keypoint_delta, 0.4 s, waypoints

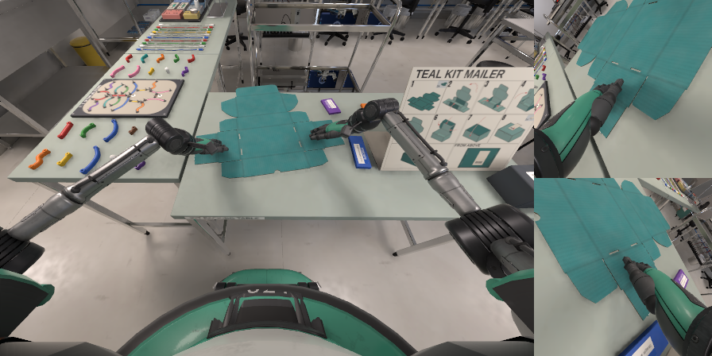R 235 495 441, 10 99 -12, -59 16 79, 29, tips 55 104 74, 26 141 101, 4 155 101, -17 144 97, -40 123 85. L -198 495 368, -5 99 -15, -28 -15 -95, 29, tips 55 -104 75, 26 -140 101, 4 -155 100, -17 -145 98, -40 -120 88. Base. Head 0 50. Camera 1282, 0 84 54, 100 0 0

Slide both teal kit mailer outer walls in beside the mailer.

R499505501499500501505500494t500500500i500503496m500497502r500500501l500500500 L500505502501499500499499491t500500500i501497496m500502503r500500500l499498497 B500500500
